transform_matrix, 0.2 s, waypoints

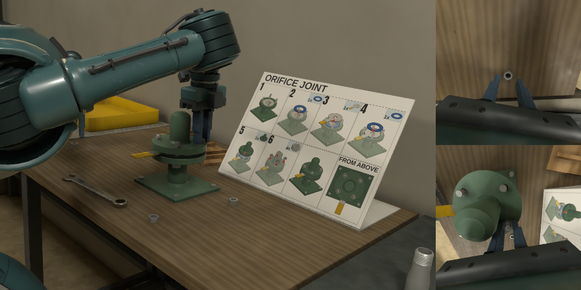R 458 67 127, 1 -1 -100, 89 46 0, 18. L 218 463 38, 1 -8 -100, -100 -9 0, 34. Base. Camera 52 -894 412, 41 87 -28, 91 -40 8
right matrix: -0.456 0.890 0.010 0.458 0.890 0.456 -0.013 0.067 -0.016 0.003 -1.000 0.127; gripper: 0.018
left matrix: 0.089 -0.996 0.009 0.218 -0.992 -0.090 -0.084 0.463 0.085 -0.001 -0.996 0.038; gripper: 0.034
base: 0.000 0.000 0.000

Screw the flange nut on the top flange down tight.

right matrix: -0.667 0.745 0.013 0.459 0.745 0.667 -0.010 0.067 -0.016 0.003 -1.000 0.127; gripper: 0.033
